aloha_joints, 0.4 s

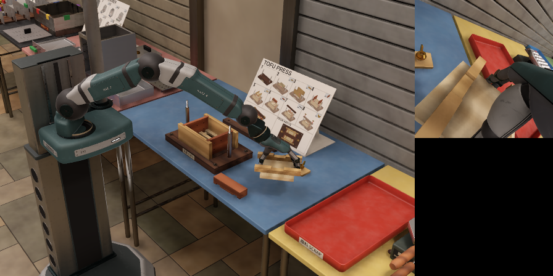R joints -41 55 66 20 2, 612 497 939, 1 4 -100, 78 62 3, 96, tips 15 -17 120, 21 111 122, 4 110 124. Torso joints 653. Base. Camera 1645 -672 1965, -67 54 -51, 63 77 -1
[-0.710, 0.969, 1.155, 0.343, 0.044, 1.00, 0.015, -0.017, 0.120, 0.021, 0.111, 0.122, 0.004, 0.110, 0.124, 0.653, 0.000, 0.000, 0.000]

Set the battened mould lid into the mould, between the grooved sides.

[-0.801, 0.813, 1.273, 0.381, 0.043, 1.00, 0.014, -0.008, 0.122, 0.021, 0.100, 0.125, 0.004, 0.102, 0.125, 0.653, 0.000, 0.000, 0.001]
